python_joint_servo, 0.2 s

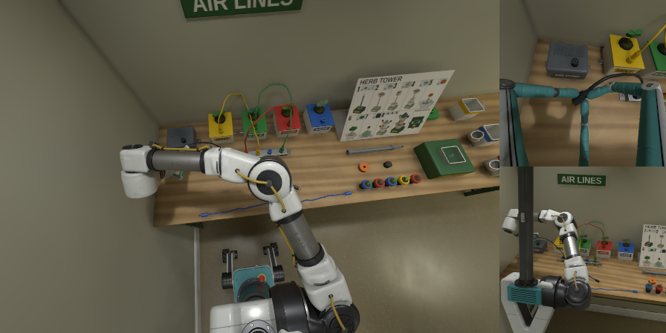R joints 136 -15 -101 68 -99 86 19, 676 238 131, 63 -13 -76, -39 -91 -17, 13, tips 0 -14 166, 10 8 165, -8 9 165. Torso joints 131. Base. Camera 314 -7 849, 36 -4 -93, -12 -99 0
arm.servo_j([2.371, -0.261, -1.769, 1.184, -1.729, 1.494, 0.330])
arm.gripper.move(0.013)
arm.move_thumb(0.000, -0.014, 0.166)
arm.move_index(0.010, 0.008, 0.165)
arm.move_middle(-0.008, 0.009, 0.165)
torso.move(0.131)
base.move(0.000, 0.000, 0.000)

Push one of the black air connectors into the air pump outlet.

arm.servo_j([2.388, -0.254, -1.846, 1.224, -1.877, 1.363, 0.147])
arm.gripper.move(0.000)
arm.move_thumb(0.000, -0.004, 0.162)
arm.move_index(0.005, 0.003, 0.161)
arm.move_middle(-0.003, 0.002, 0.161)
